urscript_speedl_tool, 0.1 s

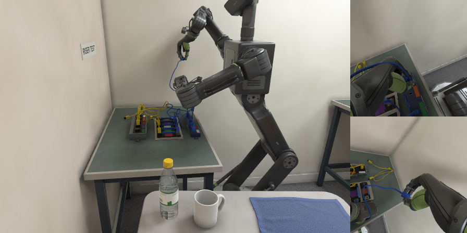R 51 164 1427, 5 99 12, -72 -5 69, 12, tips 15 34 124, 23 61 125, 6 61 125, -10 43 56, -22 42 51. L 102 450 1364, 34 94 4, 10 1 -100, 0, tips 15 -35 124, 16 -54 126, 6 -45 63, -10 -42 56, -22 -41 51. Base. Camera 553, 0 35 94, 100 1 0

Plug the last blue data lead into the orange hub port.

speedl(in_tool([0.063, 0.061, 0.128, 0.24, -0.11, 0.18]), a=5) # right
rq_move(255) # right
set_thumb([0.000, 0.000, 0.000]) # right
set_index([0.000, 0.000, 0.000]) # right
set_middle([0.000, 0.000, 0.000]) # right
set_ring([0.000, 0.000, 0.000]) # right
set_little([0.000, 0.000, 0.000]) # right
speedl(in_tool([-0.060, 0.036, 0.001, 0.00, 0.00, 0.00]), a=5) # left
rq_move(254) # left
set_thumb([0.000, 0.000, 0.000]) # left
set_index([0.000, 0.000, 0.000]) # left
set_middle([0.000, 0.000, 0.000]) # left
set_ring([0.000, 0.000, 0.000]) # left
set_little([0.000, 0.000, 0.000]) # left
set_base([0.000, 0.000, 0.00])
